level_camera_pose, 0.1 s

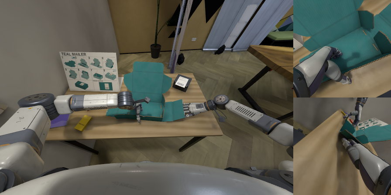R 293 631 328, -20 98 2, -97 -20 9, 29, tips 56 104 75, 27 143 97, 5 153 102, -18 145 97, -40 123 85. L -45 585 314, 19 93 -31, -5 -31 -95, 89, tips 15 5 124, 21 -98 125, 4 -99 125, -12 -98 122, -27 -98 106. Base. Head 0 52. Camera 1400, 0 79 62, 100 0 0
R573658332480598502403480509029t500500500i500500500m500500500r500500500l500500500 L489646329519593469495469405089t500500500i500500500m500500500r500500500l500500500 B500500500 E500500

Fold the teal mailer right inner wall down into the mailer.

R569654333472596503404472509030i500501500m500501499r500499500 L488650327519591462495463407094t500499500m498490502r499500500l500498500
